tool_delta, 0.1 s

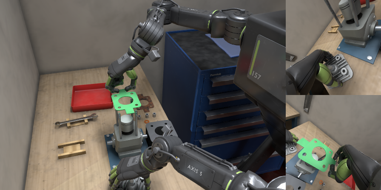R -73 493 720, 0 100 2, -97 1 -25, 8, tips 18 30 106, 18 63 108, 7 44 67, -10 42 59, -21 40 53. L -36 683 497, 0 100 -1, 96 0 -27, 83, tips 15 2 125, 21 -95 126, 4 -96 126, -13 -96 122, -27 -93 108. Base. Camera 706, 0 57 82, 100 0 0

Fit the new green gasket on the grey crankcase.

R500501510501497501492t500502498i501494497m500500500r500500500l500500500 L500500499500500500485t500468500i500515501m500510500r500505500l500500500 B500500500
